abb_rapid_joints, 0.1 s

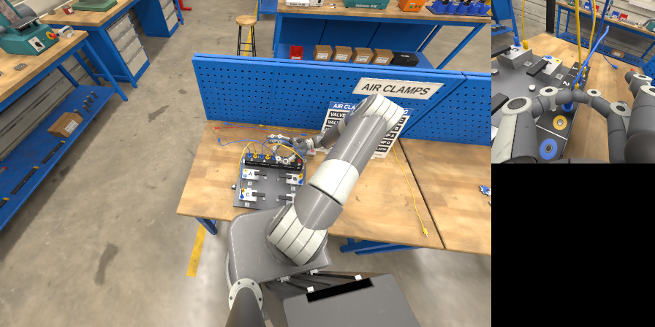R joints 51 67 13 91 10 96 -104, 500 -112 113, 7 94 -33, 99 -1 17, 0, tips 0 -13 159, 30 94 176, 0 5 162, -30 95 177. Torso joints 876. Base. Camera 6 144 890, 51 -10 -85, -19 -98 0
MoveAbsJ [51.3,66.5,12.9,90.6,10.0,95.7,-103.9], vmax, fine, tool0;
g_MoveTo 0.0;
Set_thumb [0.0,-12.6,159.0];
Set_index [30.3,94.4,176.0];
Set_middle [0.0,5.3,161.6];
Set_ring [-30.3,95.0,176.6];
Set_torso [876.3];
Set_base [0.0,0.0,0.0];

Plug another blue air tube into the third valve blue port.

MoveAbsJ [51.0,65.8,12.6,91.6,11.2,92.7,-104.0], vmax, fine, tool0;
g_MoveTo 0.2;
Set_thumb [0.0,13.1,138.2];
Set_index [30.3,94.5,176.0];
Set_middle [0.0,-33.5,124.9];
Set_ring [-30.3,94.9,176.7];
